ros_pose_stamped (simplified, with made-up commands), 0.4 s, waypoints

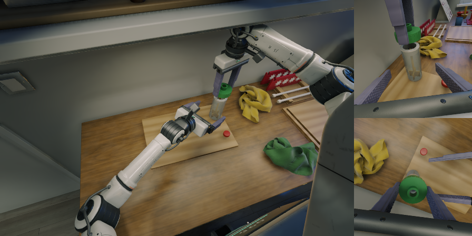R 568 -266 1055, 0 0 -100, -15 99 0, 70. L 538 -198 979, 37 -83 -41, -92 -40 0, 121. Base. Camera 182 122 1539, 54 -25 -80, -41 -91 1
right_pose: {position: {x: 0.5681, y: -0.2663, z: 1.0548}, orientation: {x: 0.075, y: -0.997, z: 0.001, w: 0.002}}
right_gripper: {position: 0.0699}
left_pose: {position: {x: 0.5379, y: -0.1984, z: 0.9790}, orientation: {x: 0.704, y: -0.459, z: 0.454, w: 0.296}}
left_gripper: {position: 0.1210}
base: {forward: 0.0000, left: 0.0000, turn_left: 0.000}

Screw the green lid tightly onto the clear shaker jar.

right_pose: {position: {x: 0.5680, y: -0.2662, z: 1.0548}, orientation: {x: 0.075, y: -0.997, z: 0.000, w: 0.002}}
right_gripper: {position: 0.0603}
left_pose: {position: {x: 0.5432, y: -0.2069, z: 0.9747}, orientation: {x: 0.705, y: -0.458, z: 0.454, w: 0.296}}
base: {forward: -0.0001, left: 0.0000, turn_left: 0.000}
